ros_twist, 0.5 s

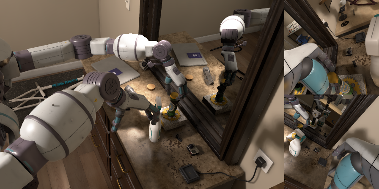R 576 -384 1325, 0 0 -100, 100 0 0, 119, tips 21 -14 152, 30 130 154, 6 130 155. L 934 -74 1102, 3 0 -100, -48 88 -1, 37, tips 26 -28 153, 30 -84 154, 6 -85 154. Base. Camera 314 -1003 2052, 32 68 -66, 92 -38 5

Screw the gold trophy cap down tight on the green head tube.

right_twist: {linear: {x: 0.000, y: 0.000, z: 0.000}, angular: {x: 0.00, y: 0.00, z: 0.00}}
right_gripper: {position: 0.119}
right_thumb: {thumb_x: 0.000, thumb_y: 0.000, thumb_z: 0.000}
right_index: {index_x: 0.000, index_y: 0.000, index_z: 0.000}
right_middle: {middle_x: 0.000, middle_y: 0.000, middle_z: 0.000}
left_twist: {linear: {x: -0.001, y: 0.000, z: 0.001}, angular: {x: 0.00, y: 0.00, z: -0.10}}
left_gripper: {position: 0.022}
left_thumb: {thumb_x: 0.000, thumb_y: 0.000, thumb_z: 0.000}
left_index: {index_x: 0.000, index_y: 0.000, index_z: 0.000}
left_middle: {middle_x: 0.000, middle_y: 0.000, middle_z: 0.000}
cmd_vel: {linear: {x: 0.000, y: 0.000}, angular: {z: 0.000}}
